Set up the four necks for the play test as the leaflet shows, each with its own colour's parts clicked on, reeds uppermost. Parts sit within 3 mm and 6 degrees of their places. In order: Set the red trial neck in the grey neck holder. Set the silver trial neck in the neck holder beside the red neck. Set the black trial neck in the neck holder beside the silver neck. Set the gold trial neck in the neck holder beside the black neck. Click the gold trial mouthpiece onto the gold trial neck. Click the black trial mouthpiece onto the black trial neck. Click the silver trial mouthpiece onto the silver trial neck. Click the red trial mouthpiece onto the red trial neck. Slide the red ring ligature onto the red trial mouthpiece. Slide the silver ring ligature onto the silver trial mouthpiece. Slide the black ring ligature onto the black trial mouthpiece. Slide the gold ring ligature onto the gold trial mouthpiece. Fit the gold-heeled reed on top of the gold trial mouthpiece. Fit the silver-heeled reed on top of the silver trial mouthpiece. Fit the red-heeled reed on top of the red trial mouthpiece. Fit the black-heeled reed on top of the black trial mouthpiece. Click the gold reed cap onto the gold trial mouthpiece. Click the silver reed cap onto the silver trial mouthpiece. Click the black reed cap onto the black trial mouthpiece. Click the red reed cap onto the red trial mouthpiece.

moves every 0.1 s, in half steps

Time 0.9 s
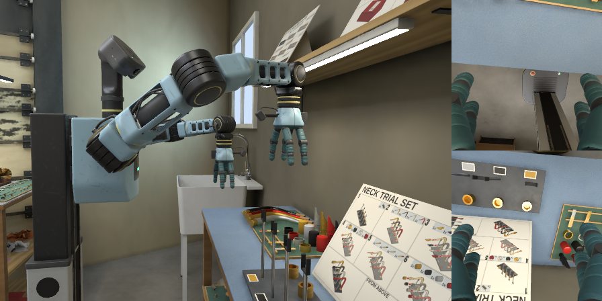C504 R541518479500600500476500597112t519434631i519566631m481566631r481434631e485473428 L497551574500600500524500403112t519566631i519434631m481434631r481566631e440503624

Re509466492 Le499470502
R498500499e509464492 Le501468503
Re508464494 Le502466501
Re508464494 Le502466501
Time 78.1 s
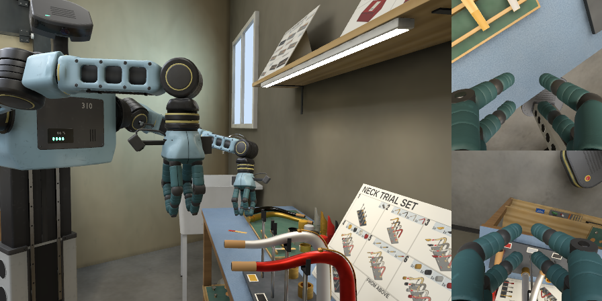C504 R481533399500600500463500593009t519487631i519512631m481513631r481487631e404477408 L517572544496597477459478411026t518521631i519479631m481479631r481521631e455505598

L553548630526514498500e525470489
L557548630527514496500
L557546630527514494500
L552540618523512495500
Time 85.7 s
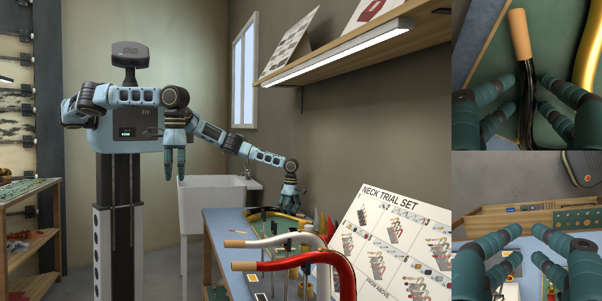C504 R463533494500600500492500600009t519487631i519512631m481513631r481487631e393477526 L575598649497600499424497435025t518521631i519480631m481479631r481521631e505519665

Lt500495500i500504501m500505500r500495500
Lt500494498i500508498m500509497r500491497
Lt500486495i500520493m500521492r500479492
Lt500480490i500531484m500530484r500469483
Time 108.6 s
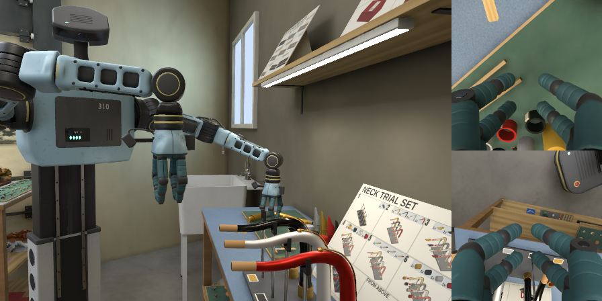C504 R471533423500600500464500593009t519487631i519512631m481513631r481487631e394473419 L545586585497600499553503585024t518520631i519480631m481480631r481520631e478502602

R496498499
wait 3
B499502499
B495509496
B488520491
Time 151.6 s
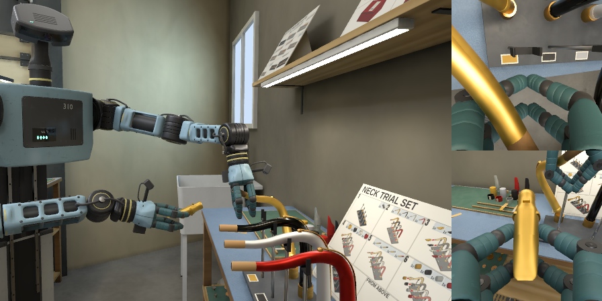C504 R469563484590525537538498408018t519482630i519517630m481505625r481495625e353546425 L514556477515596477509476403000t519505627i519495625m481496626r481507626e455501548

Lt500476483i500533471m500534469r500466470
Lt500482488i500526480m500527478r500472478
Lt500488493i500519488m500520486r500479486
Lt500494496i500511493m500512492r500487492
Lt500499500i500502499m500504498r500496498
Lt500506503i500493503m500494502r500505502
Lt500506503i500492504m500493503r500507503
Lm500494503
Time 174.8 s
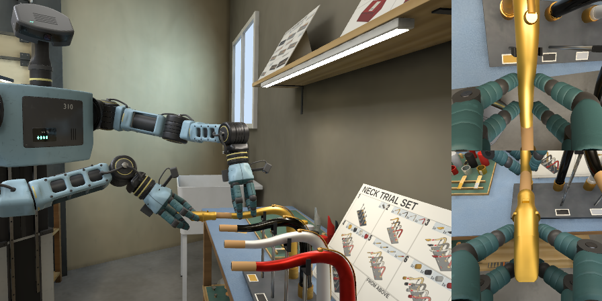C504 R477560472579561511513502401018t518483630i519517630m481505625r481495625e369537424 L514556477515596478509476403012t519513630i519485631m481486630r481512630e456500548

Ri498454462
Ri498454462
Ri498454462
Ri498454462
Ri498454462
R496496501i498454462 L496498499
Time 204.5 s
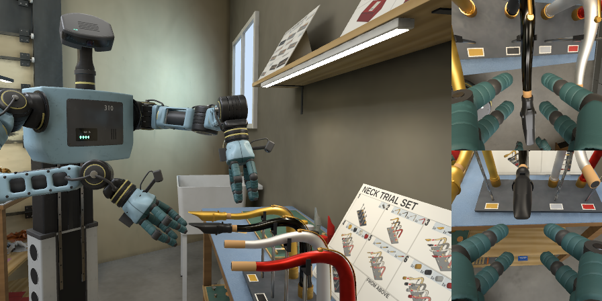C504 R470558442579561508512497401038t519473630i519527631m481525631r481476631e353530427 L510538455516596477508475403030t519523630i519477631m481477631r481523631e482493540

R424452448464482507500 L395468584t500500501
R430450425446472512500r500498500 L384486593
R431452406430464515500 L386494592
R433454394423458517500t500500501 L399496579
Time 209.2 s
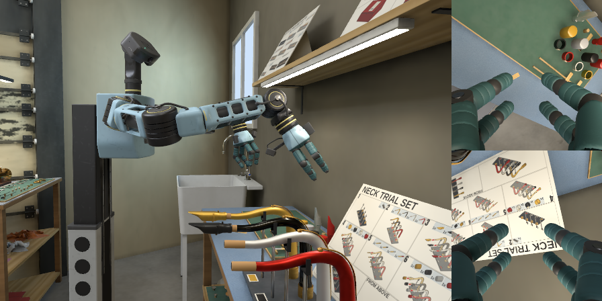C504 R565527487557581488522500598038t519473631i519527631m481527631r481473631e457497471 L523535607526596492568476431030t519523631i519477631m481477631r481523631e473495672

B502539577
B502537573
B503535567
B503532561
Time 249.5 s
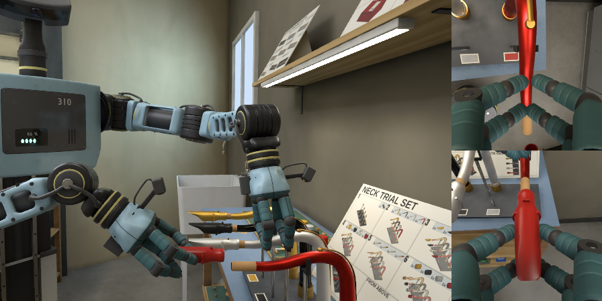C504 R483556390578562507511498401018t519483629i519518630m481506626r481497625e367543372 L523550396515596478508476403000t519512627i519495625m481494626r481507626e480497478

R501530504i501453460 L501542492
R499516504i501453460 L499520497
Ri501453460 L497506501
Ri501453460
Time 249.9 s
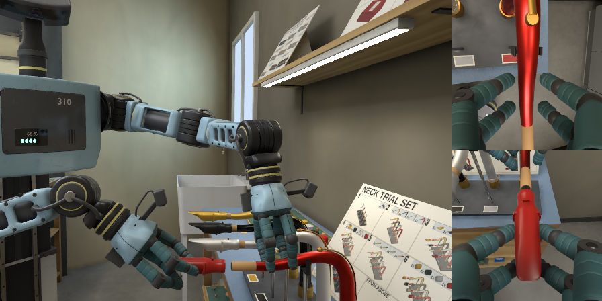C504 R483560390579561506510497401018t519483629i519518630m481506626r481497625e366544373 L523556395515596477508476403026t519521631i519479631m481479631r481521631e479499476

Ri501453460
R497498501i501453460
Ri501453460 Lt500494500i500504500m500505500r500495500
Rt500531484i501453460 L497498501
Ri501453460 Lt500494500i500504500r500495500
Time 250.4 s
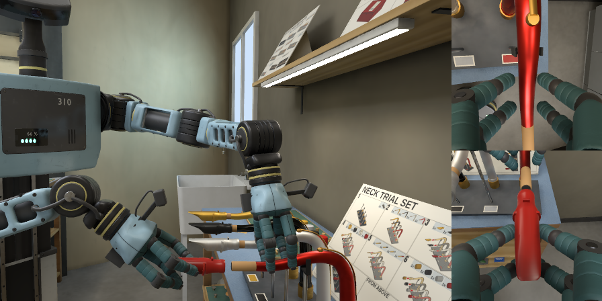C504 R483560390579561506510497401018t519483629i519518630m481506626r481497625e366544373 L523556395515596477508476403021t519517631i519481631m481481631r481519631e479499476

Ri501453460 Lt500494500i500504500m500505500r500495500
Rt500531483i501453460 Lt500494500i500504500m500505500r500495500
Ri501453460 Lt500499499i500499500r500495500
Ri501453460 Li500499500m500499500r500495500
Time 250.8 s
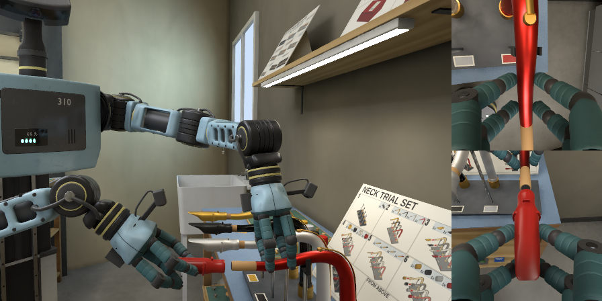C504 R483560390579561506510497401018t519483630i519517630m481506626r481497625e366544373 L523556395515596477508476403017t519515632i519482631m481484632r481514632e479499476

Ri501453460 L499500504t499490496i500511496m500511496r500490496
R501498503501500498500i501453460 Lt500477489i500530485m500530484r500472484
R506498502i501453460 Lt500468481i500543470m500544468r500460469
R510498503503498499500i501453460 Lt500467478i500545466m500546463r500458465
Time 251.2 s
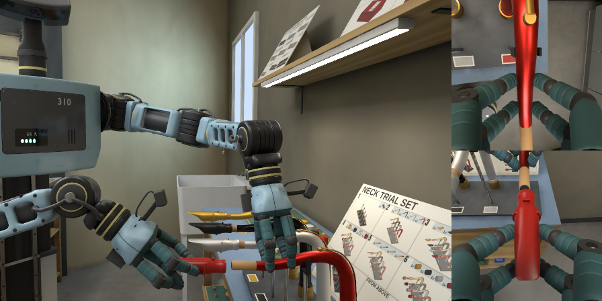C504 R484560390579561506510498401018t519483630i519517630m481506626r481497625e366544374 L523556395515596478508476403012t519512630i519484630m481485631r481511631e479499476

R511496504i501453460 Lt500468479i500544467m500545464
R513496504i501453460 L497498503r500459466
R513498504i501453460 Lt500468480
R513500504i501453460
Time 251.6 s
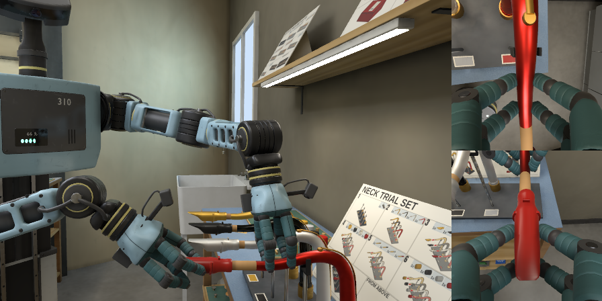C504 R486560390579561508511499401018t519483630i519517630m481506626r481497625e368543374 L523556395515596478508476403012t519512630i519484630m481485631r481511630e479499475

R511500504i501453460
Ri501453460
Ri501453460
Ri501453460
Ri501453460
Ri501453460
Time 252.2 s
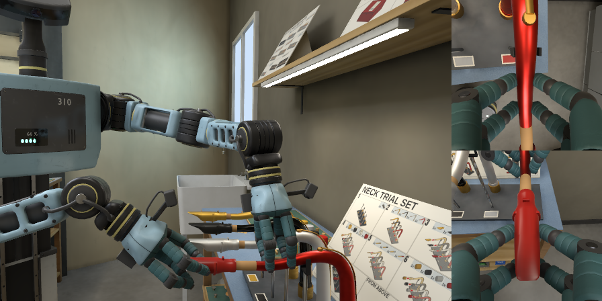C504 R488560391579561508511499401018t518483630i519517630m481506626r481497625e370543375 L523556395515596478508476403012t519512630i519484630m481485631r481511630e479499475

R499498502i501453460
R503498503i501453460 L494498504
R510498503i501453460 L492498504
R513498504i501453460e518494497
R515500505i501453460 L491498503
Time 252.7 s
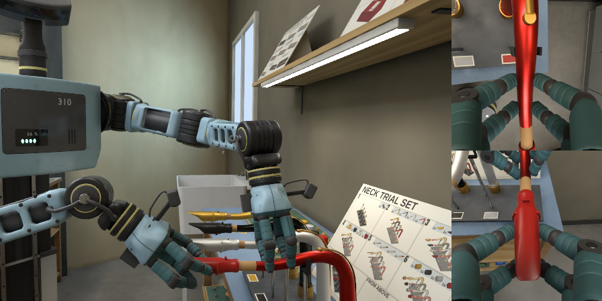C504 R489560391579561508511499401018t518483630i519517630m481506626r481497625e371543375 L523556395515596478508476403012t519512630i519484630m481485631r481511630e479500476

R520500504i501453460 L489498503
R525500506i501453460 L485498501497500501500
R525500506i501453460
R521496507i501453460 L482498503
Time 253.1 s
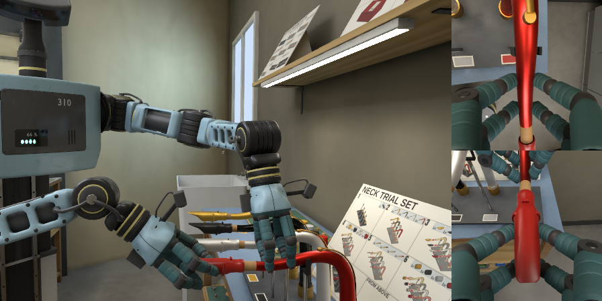C504 R491560391579561508511499401018t518483630i519517630m481506626r481497625e374542375 L523556395516596477508476403012t519512630i519485630m481485631r481512631e479500477

R522498505t501533480i500454464
R525500506 L481498500
R525500506 L481498500
R519498506 L480498502
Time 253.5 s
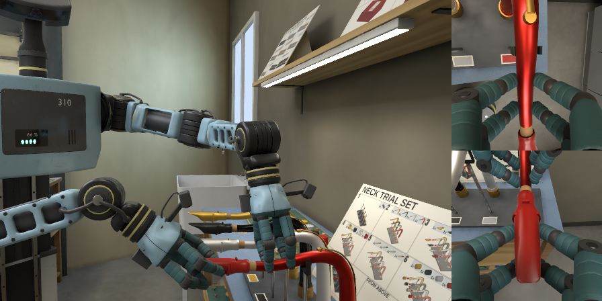C504 R494560391579561508511499401018t518483629i519517630m481506626r481497625e375542376 L523556395516596477508475403012t519512630i519485630m481486631r481512631e480500477

hold
R517498506
hold
hold
R507496504t500519491i500470484m500480487r500519487 L491498503t499480490i500528485m500528484r500473484
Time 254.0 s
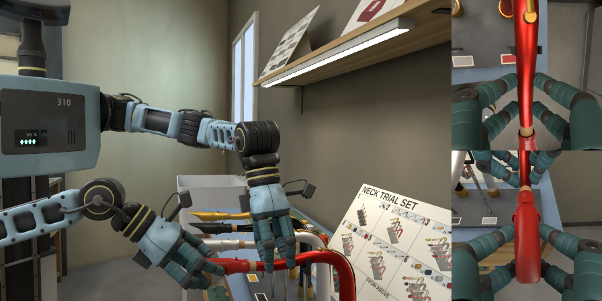C504 R494560391579560508511498401018t518483629i519517630m481506626r481497625e376542376 L523556395516596477508475403012t519512631i519485630m481486631r481512631e480500477

R499496504t500502499i500497499m500498499r500502499 L499498504t500498499i500503499m500503499r500497499
R497496503t500498500i500502500m500502500r500498500 Lt500502500i500498500m500498500r500502500
R493498502t500497500i500504500m500504500r500496500 L498494506t500504500i500496500m500496500r500504500
R473498498t500494500i500506500m500510501r500488502 L496476507500500500500t500508500i500492500m500492500r500509500
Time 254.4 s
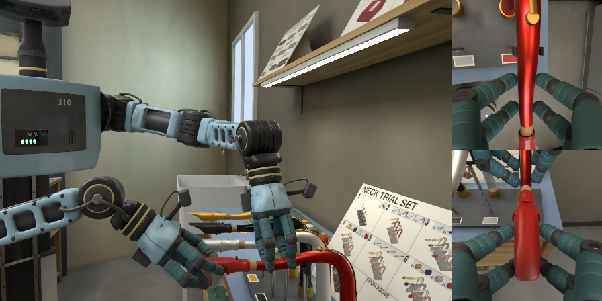C504 R493560392579561508511498401025t518480629i519521630m481509626r481493626e375542376 L523556396515596477508475403019t519517631i519482631m481483631r481516631e479500477

R447496494t501492501i500507501m500513503r500485504 L493452510t500508500i500491501m500492500r500510500
R420492493t501494502i500504501m500513504r500485505 L489422515i500496500m500495500r500508500
R404486490t500494502i500506501m500514504r500485504 L486402523r500503500
R406472486491496501500t500496501i500506500m500511502r500488502 L482402543t499500500i500501500
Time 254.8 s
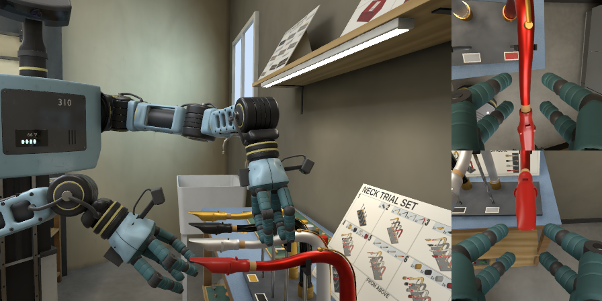C504 R480558390579561507511498401039t519472631i519527631m481524630r481477631e365544373 L522543398515596477508475403031t519524631i519476631m481477631r481524631e482496481

R416456479480488502500t500497500i500505500m500508501r500491501e440474451 L479414565
R429440471461476504500t500498500m500505500 L476434595
R437432461443466507500r500497500 L471450617
R444432453429458511500 L467460628
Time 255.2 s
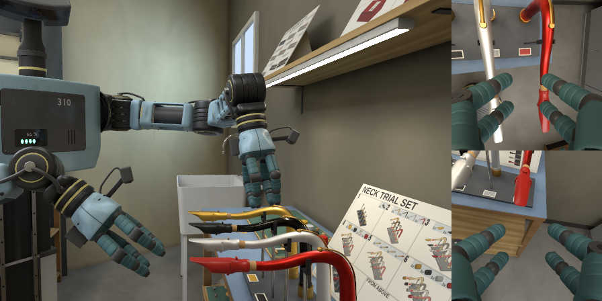C504 R469550385577563504522480404045t519469631i519531631m481530631r481470631e356538363 L518532411516596476508475404030t518523631i519477631m481477631r481523631e487492497

R449436448422452513500 L465464629
R458442447419450516500 L466468617
R467446445419450518500 L473474598
R479450447420450520500 L482484563
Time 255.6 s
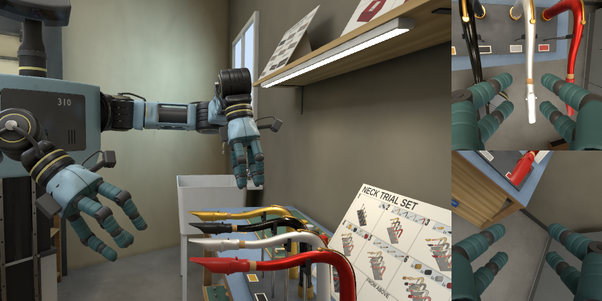C504 R461539375571570493552441439045t519469631i519531631m481531631r481469631e354526353 L513526433516596476508475404030t518523631i519477631m481477631r481523631e487491517

R487454448421450523500
R498458449422450525500 L497498510
R505462447424450528500
R514464450425450531500
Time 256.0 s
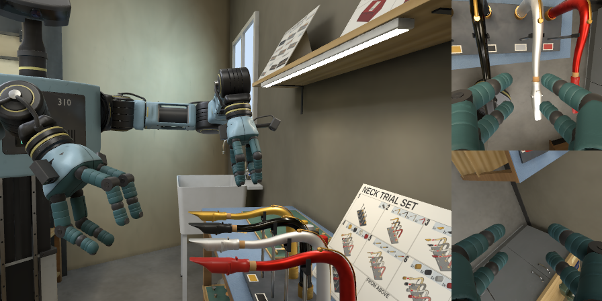C504 R461533366565573482571432482045t518469631i519531631m481531631r481469631e358516348 L512526435515596477508475403030t518523631i519477631m481477631r481523631e486491520

R522468452426450535500
R532472454427450537500
R542476455428450540500
R556480455430450542500
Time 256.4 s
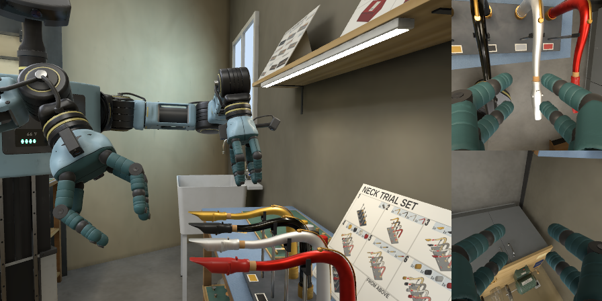C504 R466528358557576467582452532045t518469631i519531631m481531631r481469631e367509347 L512525435515596477508475403030t518523631i519477631m481477631r481523631e486491520

R568486457432452543500e583452516
R573492463438458541500
R569496470449464536500
R545498483467476523500
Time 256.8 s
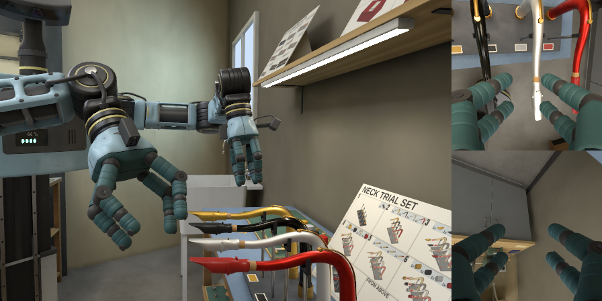C504 R479527349547574452575495566045t518469631i519531631m481531631r481469631e380501351 L512526435515596477508475403030t518523631i519477631m481477631r481523631e486491520

R521498492484488512500
R503498499
hold
hold
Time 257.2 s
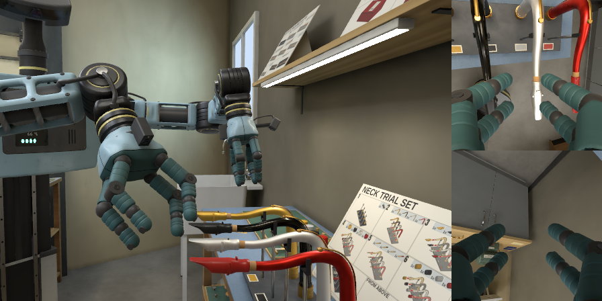C504 R481526349547573450573500568045t518469631i519531631m481531631r481469631e384500352 L512525435515596477508475403030t518523631i519477631m481477631r481523631e486491521

hold
hold
L498500499
hold
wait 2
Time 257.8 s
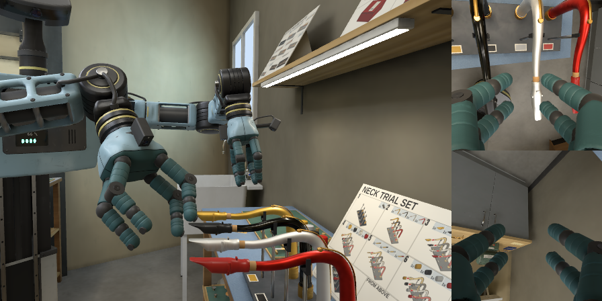C504 R481527349547573450573500568045t518469631i519531631m481531631r481469631e383500352 L512526435515596477508475403030t518523631i519477631m481477631r481523631e486491520

B500502502
L498498499 B500507507
B499515514
B499523522
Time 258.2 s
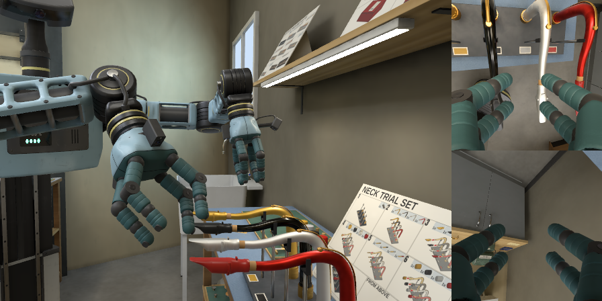C504 R486527354548573452571499570045t518469631i519531631m481531631r481469631e387500355 L515525441516596478511476404030t518523631i519477631m481477631r481523631e487491525

B498531529
B498538536
B497545542
B497550547
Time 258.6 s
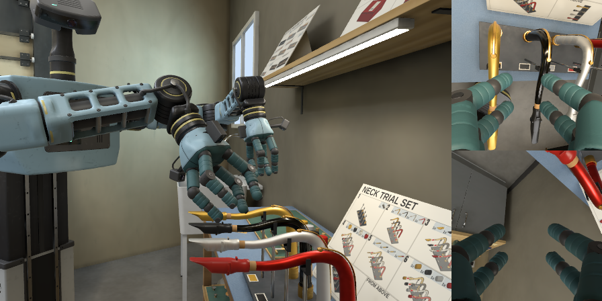C504 R507527383553573457563500578045t518469631i519531631m481531631r481469631e407500370 L526526473518596479522476405030t518523631i519477631m481477631r481523631e488491550

B496555552
B495559556
B495562559
B495564561
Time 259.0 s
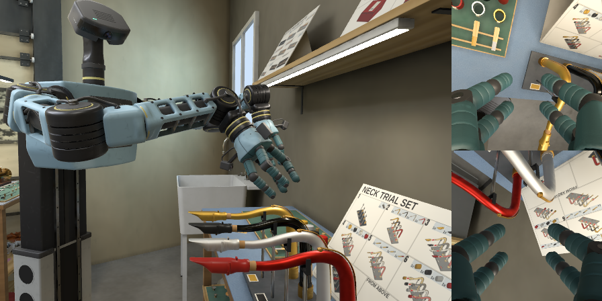C504 R532527430560573467549500587045t518469631i519531631m481531631r481469631e434500399 L536526521521596483537476410030t518523631i519477631m481477631r481523631e486491589

B494565562
B494566562
B495565562
B495563560
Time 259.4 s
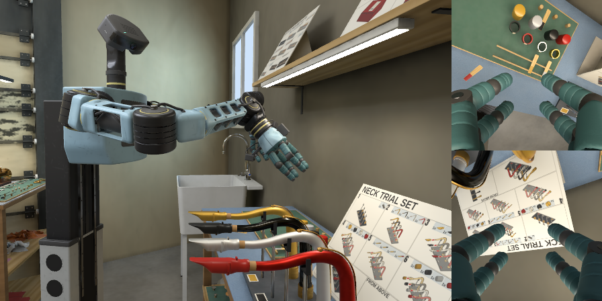C504 R550527485565573478532500595045t518469631i519531631m481531631r481469631e460500436 L537526575524596486553475419030t518523631i519477631m481477631r481523631e475491633

B495560557
B495556553
B496551549
B497546544
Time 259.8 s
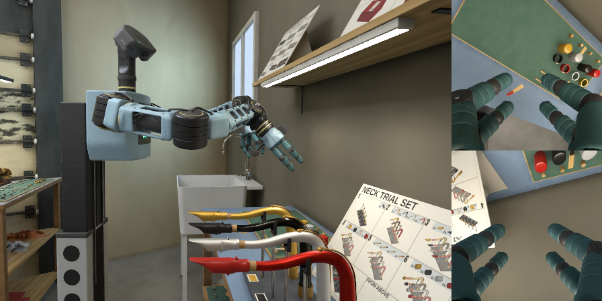C504 R556526533567573488517500599045t518469631i519531631m481531631r481469631e475500472 L530526620526596490565475428030t518523631i519477631m481477631r481523631e460491669

B498540538
B498533532
B498526525
B499518517
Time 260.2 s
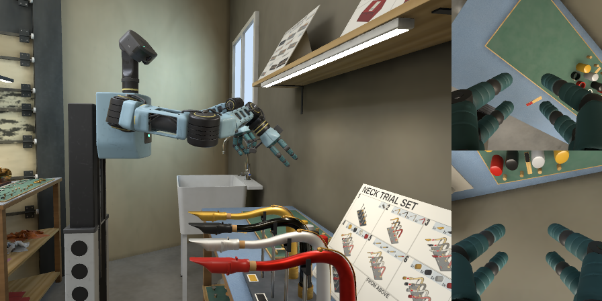C504 R557527560568573494509500600045t518469631i519531631m481531631r481469631e482500495 L523526645527596492571475434030t518523631i519477631m481477631r481523631e448491689

B500510509
hold
hold
hold
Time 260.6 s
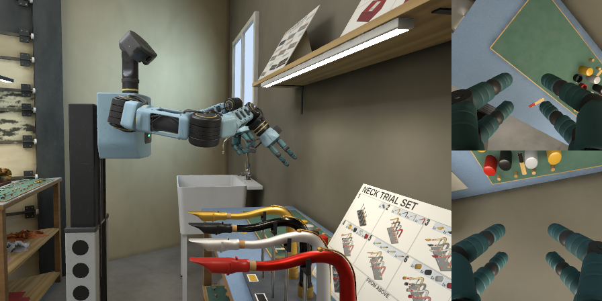C504 R557527562568573495508500600045t518469631i519531631m481531631r481469631e483500499 L522526647527596493571476434030t518523631i519477631m481477631r481523631e446491692

hold
hold
hold
hold
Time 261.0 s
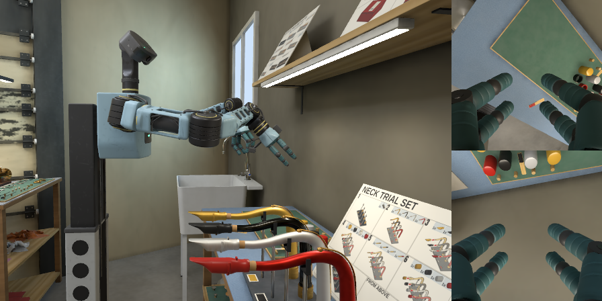C504 R557526563568573495507500600045t518469631i519531631m481531631r481469631e483500499 L522526648527596493571475434030t518523631i519477631m481477631r481523631e445491692

hold
hold
R498536499
R499574502
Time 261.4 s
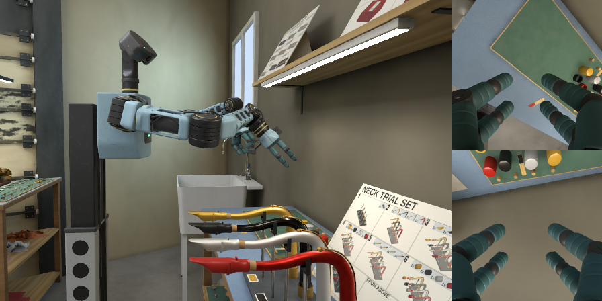C504 R557530563568573495507500600045t518469631i519531631m481531631r481469631e483500499 L522526647527596493571475434030t518523631i519477631m481477631r481523631e445491692

R499616502
R500638500
R498650499
R497654497
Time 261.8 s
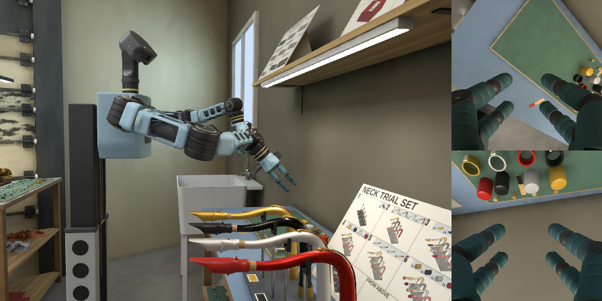C504 R558553563568573495508500600045t518469631i519531631m481531631r481469631e481510500 L522526647527596493571475434030t518523631i519477631m481477631r481523631e445491692

R494654498e485556520
R494654498e485552527
R496640499
R496618499
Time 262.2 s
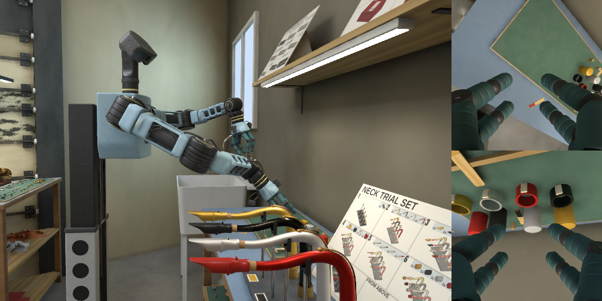C504 R558579563568573495508500600045t518469631i519531631m481531631r481469631e478519504 L522526647527596493571475434030t518523631i519477631m481477631r481523631e445491692

R496576499
hold
hold
hold
hold
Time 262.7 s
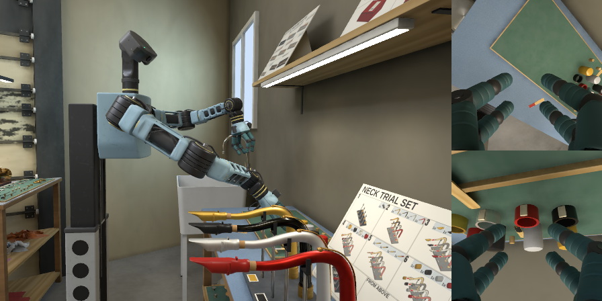C504 R557586563568573495508500600045t518469631i519531631m481531631r481469631e477523506 L522526647527596493571475434030t518523631i519477631m481477631r481523631e445491692

hold
hold
R499498497
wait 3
R509510497
R523524495
R532534493500498500500
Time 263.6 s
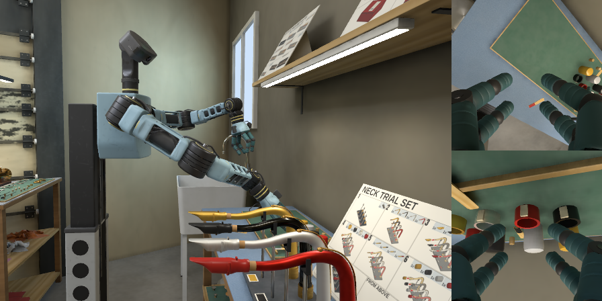C504 R559588563568573495507500600045t518469631i519531631m481531631r481469631e477523508 L522526647527596493571475434030t518523631i519477631m481477631r481523631e445491692

R535536495
R531534495
R524528497500500500500t500505500i500495500m500496500r500505500
R514516496
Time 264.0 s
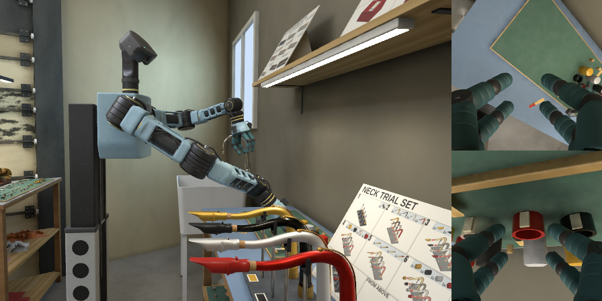C504 R565593562568573495507500600045t518469631i519531631m481531631r481469631e477524514 L522526647527596493571475434030t518523631i519477631m481477631r481523631e445491692

R505506497t500505500m500496500r500505500
Rt500504500i500496500m500496500r500505500
Rt500504499i500494499m500494499r500506499
Rt500517494i500475491m500475492r500525491
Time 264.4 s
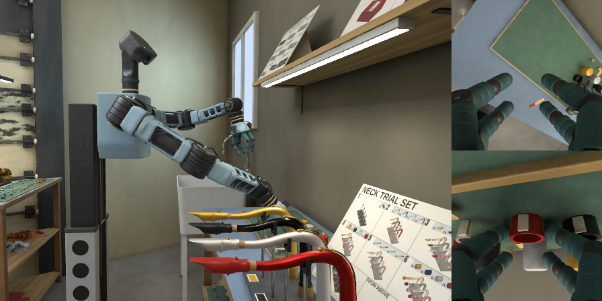C504 R566595562568573495507500600034t519475631i519526631m481525631r481476631e477525516 L522526647527596493571475434030t518523631i519477631m481477631r481523631e445491692

Rt500529486i500458477m500459478r500541477
Rt500540475i500446456m500451459r500549458
R499496497t500539475i500446454m500464467r500535467 L501500496t500502500i500498500m500498500r500502500
R499480497t500540475i500444451m500465468r500535468 L522506484
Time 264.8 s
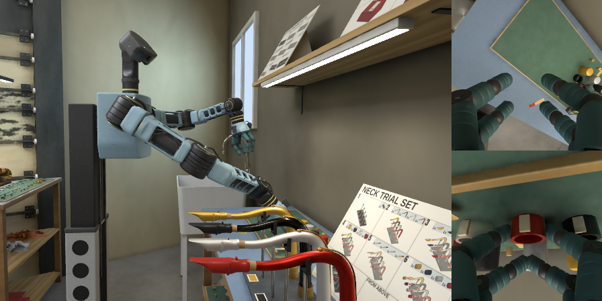C504 R566595562568573495507500600029t518479629i519524630m481505624r481496623e477525516 L522526647527596493571475434030t518523631i519477631m481477631r481523631e446491692

R497460497i500444450r500534468 L546514469
R496432499 L575524451
R494412500503504503500 L594532438
R487402506514516509500 L604534431501498498500
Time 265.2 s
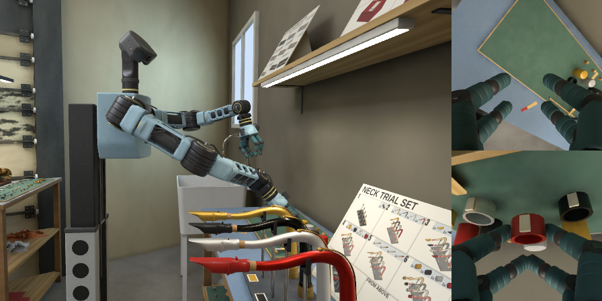C504 R566585562568573495507500600029t518479629i519524630m481505624r481496624e479522511 L534529641526596493571476434034t518525631i519475631m481475631r481525631e455492684

R477404512525530514500e514468483 L604534431
R464418520539544521500e509476490 L594530438
R453430527550556527500e507484498 L576526447
R446440531555564530500 L546516467
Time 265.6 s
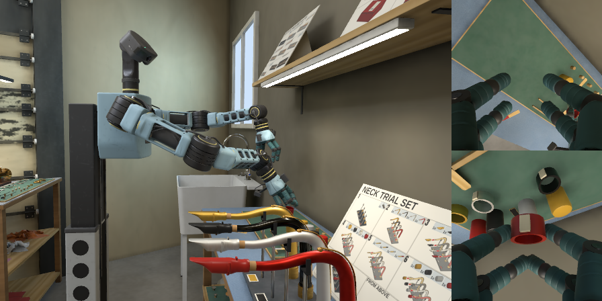C504 R561571565558581497530482594029t518479629i519524630m481505624r481496624e480517508 L551535630526596493572476435034t518525631i519475631m481475631r481525631e467492666

R445444533557566531500 L520506483
R443446532559566532500
R445446533559566532500
R444446530559566534500
